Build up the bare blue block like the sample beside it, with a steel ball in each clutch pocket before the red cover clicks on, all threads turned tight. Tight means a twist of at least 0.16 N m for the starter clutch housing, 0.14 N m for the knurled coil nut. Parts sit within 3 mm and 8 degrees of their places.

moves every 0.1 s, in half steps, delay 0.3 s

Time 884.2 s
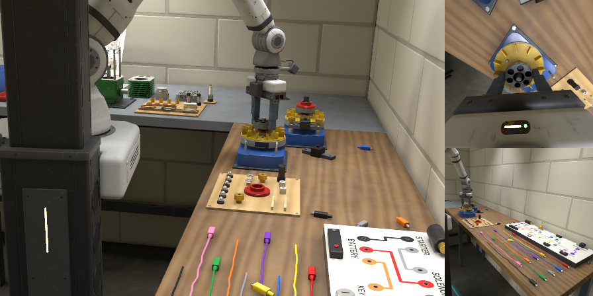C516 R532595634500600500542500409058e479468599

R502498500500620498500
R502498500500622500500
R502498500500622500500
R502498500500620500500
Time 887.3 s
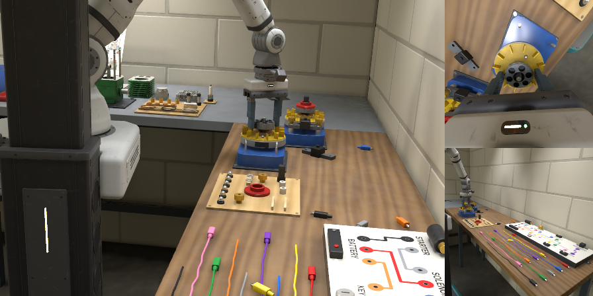C516 R532595634500600501420501441066e479468599

R500500500500380500500
R500498500500378500500
R500500500500378500500
R500500500500380500500
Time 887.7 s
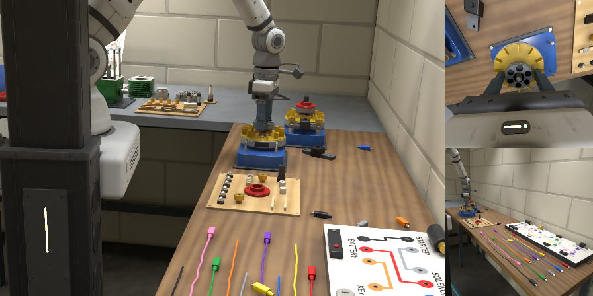C516 R532595634500600501489501401066e479468599

R500500500500380500500
R500500500500380500500
R500500500500380500500
R500500500500380498500
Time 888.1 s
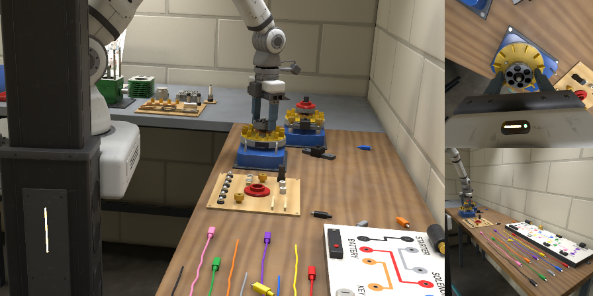C516 R532595634500600501567501425066e479468599

R500498500500380498500
R500498500498380500500
R500500500498380500500
R500502500500378500500
